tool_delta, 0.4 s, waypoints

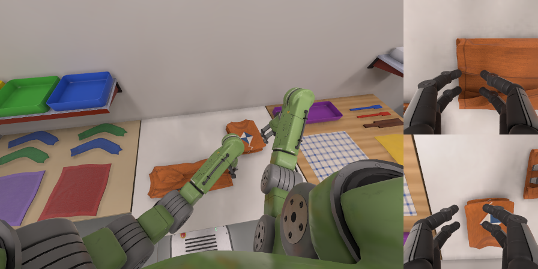R 349 622 412, 0 100 0, -99 0 -14, 44, tips 18 -30 147, 18 30 146, -18 30 146, -18 -30 147. L 119 750 296, 0 100 0, -98 0 -18, 34, tips 18 25 147, 18 -25 147, -18 -25 147, -18 25 147. Base. Head -8 55. Camera 1607, 0 82 57, 100 0 0

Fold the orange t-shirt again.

R500500500t500500500i500500500m500500500r500500500 L501501517500500500499t500500500i500500500m500500500r500500500 B500500500
